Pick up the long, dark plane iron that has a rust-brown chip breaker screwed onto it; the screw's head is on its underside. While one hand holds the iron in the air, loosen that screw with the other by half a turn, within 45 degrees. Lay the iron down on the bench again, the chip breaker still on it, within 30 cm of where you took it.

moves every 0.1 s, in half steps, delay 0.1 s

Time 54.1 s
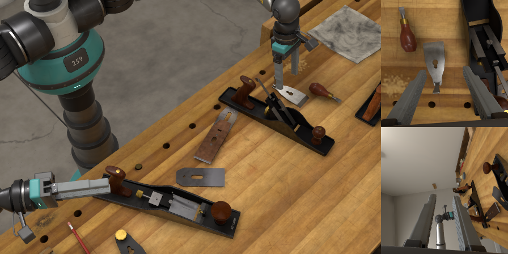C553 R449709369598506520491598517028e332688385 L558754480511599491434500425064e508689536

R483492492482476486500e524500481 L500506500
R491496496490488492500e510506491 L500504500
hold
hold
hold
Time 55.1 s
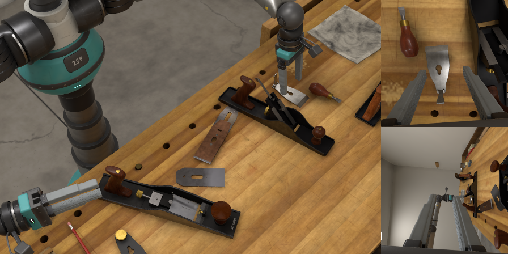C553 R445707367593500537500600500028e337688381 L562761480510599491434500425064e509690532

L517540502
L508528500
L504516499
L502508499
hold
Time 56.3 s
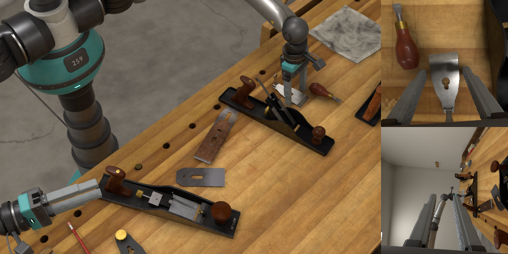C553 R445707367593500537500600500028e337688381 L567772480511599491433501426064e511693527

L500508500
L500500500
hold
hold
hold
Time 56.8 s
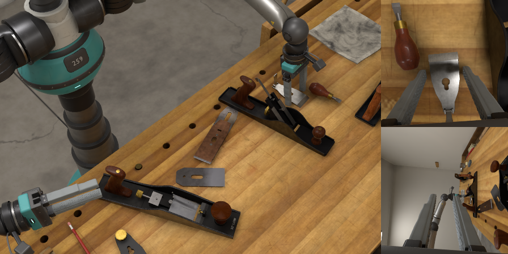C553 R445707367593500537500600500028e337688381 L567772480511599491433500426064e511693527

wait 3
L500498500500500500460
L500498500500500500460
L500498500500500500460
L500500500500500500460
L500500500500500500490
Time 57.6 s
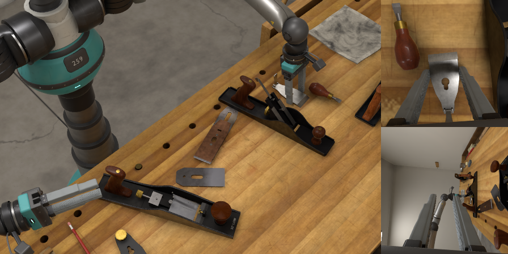C553 R445707367593500537500600500028e337688381 L567772480511599491433500426051e511693527

L500500500500500500490
L500500500500500500490
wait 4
R503500503 L496480501
R505502505 L490458503
R508502506 L482432503498498501500
R508502506 L476414504499494502500
R508502506 L470400506501486502500
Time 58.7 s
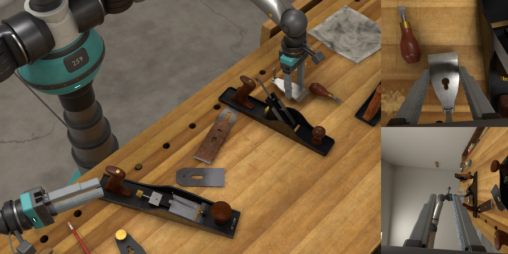C553 R446707368593500537500600500028e337688381 L565764481511599490433500425051e510691531

R508502506 L465392507501478502500
R508502508 L461388508501472502500
R510502508 L457392501501468502500
R513504509 L452408475501464502500
R516506512 L447428446499462502500
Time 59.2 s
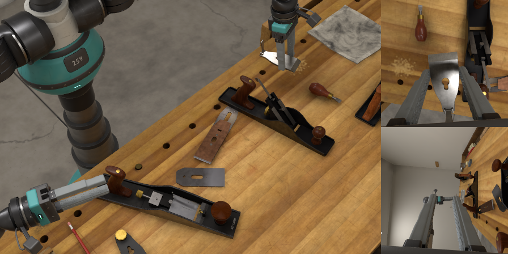C553 R449708370593500537500600500028e338688381 L555735482513599493451500413051e506686538

R522508519 L443456418499462504500e521472447
R527510526 L443478401501464504500
R535514532 L444486397501464502500
R544516540 L444488395499464502500
R550518547 L444488397499464502500
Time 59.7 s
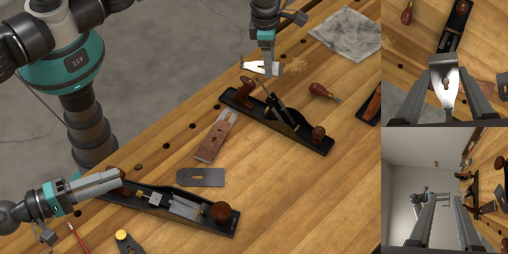C553 R456710376593500537500600500028e342689379 L540723460514599499484501401051e512679524

R552520550e539504482 L444488397499464502500
R554518550 L444488397499464502500
R556518549 L445488399499464502500
R560516546 L445488399500464500500
R561510542 L447488400500464500500
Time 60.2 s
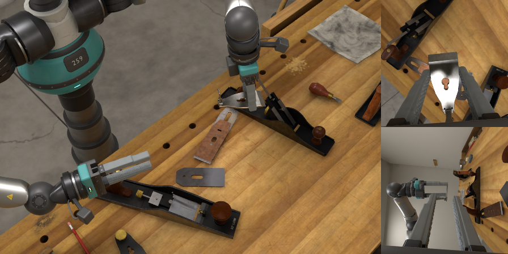C553 R471715389593500537500600500028e352692374 L525720432513599503519501402051e513673496

R557506535 L451490409498468501500
R548502525 L460490426498474501500
R535500516 L472492447498482501500
R523500510 L480494464500488500500
R512500505 L489498482
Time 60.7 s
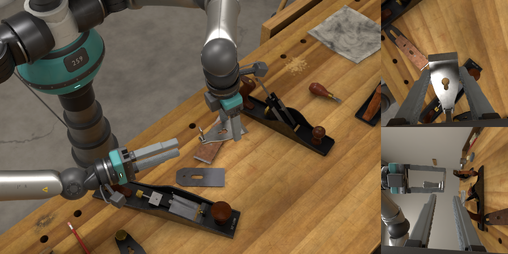C553 R485717398593500537500600500028e365698371 L514717410512599506544500410051e505670472

R504500501
L502498501498500501500
L502498501
R502500499
R514498505502498499500
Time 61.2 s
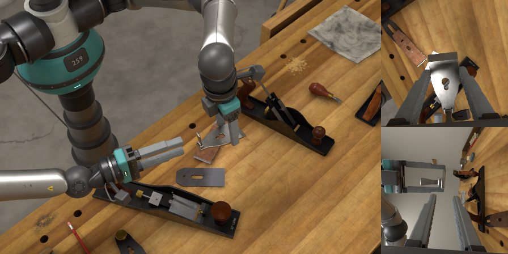C553 R487717398593500537500600500028e366699371 L513717407512599506547500412051e504670470

R528494511e532496496
R541494516499498498500
R549496520
R554496523
R557498522
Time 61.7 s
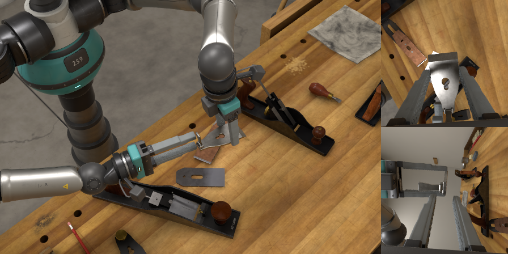C553 R495716402592499539501600500028e375699371 L513717407512599506547500412051e504670470

R558500524
R556500525
R551500520
R541498516
R530498513
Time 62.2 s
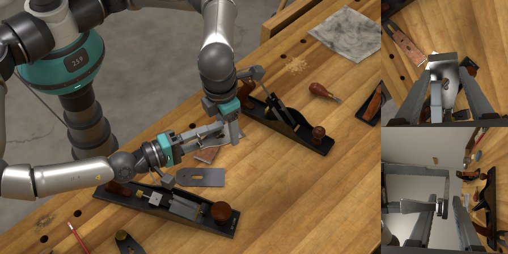C553 R511716408592499539501600500028e390704373 L513717407512599506547500412051e504670470

R521500509498500499495
R511502501486500493500
R505502495470502489493
R502502493463502485500
R503500495465500484480
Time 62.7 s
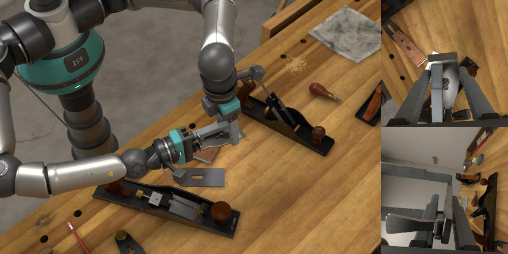C553 R516716409592499538505599488020e395706374 L513717407512599506547500412051e504670470

R501500498479500491500
L498500501501500502500
hold
hold
hold
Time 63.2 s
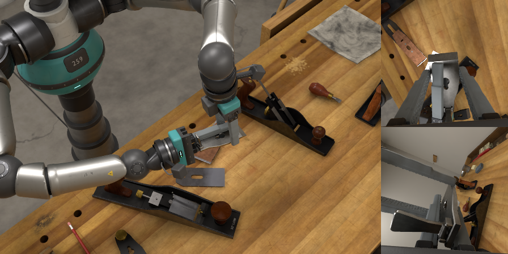C553 R516716409592499538512595472012e395706375 L513717407512599506547500412051e504670470

L500502500500500500515
hold
hold
hold
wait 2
R500502500
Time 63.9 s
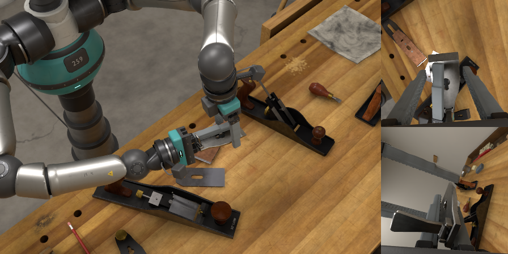C553 R516716409592499538512595472012e395706375 L513717407512599506547500412065e504670470

hold
hold
hold
R498502501 L498480501
R495504497 L498458501500502500500
R490504494 L495440503499512498500e485454500
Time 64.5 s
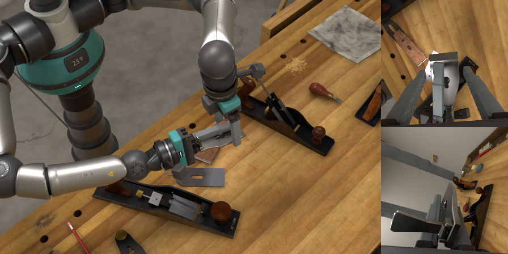C553 R516717409592499538512595472012e395707375 L513714407512599506547500412066e504669470

R483506490 L494434508501526496500e485446512
R469508483 L491452515498546492500e501466529
R454510473 L491478521497564490500e519494542
R432514462 L494494524499572488500e523502550
R415514450 L492498523499574488500
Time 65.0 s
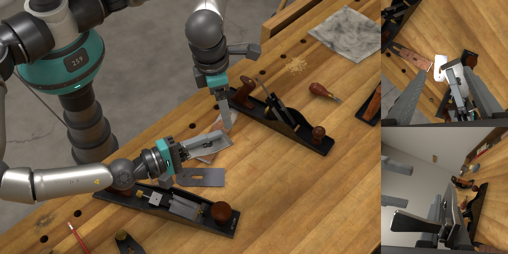C553 R507719404592499538512595472012e388706373 L511702411519598499508498400066e503661475

R405512444e417466491 L487498522497572490500
R404504442502498501500 L488498524497572490500
R404490442509500504500 L489502528499572490500
R405478444514500507500 L487508528500572492500
R404470442517500508500 L481524538505574495500
